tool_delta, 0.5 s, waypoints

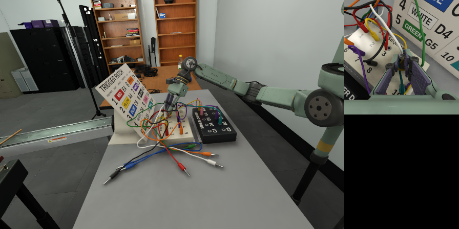R -45 369 695, -47 78 -42, -66 0 75, 13. Base. Camera 447, -3 49 87, 100 6 0

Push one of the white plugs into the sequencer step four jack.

R542500464500501499487 B500500500
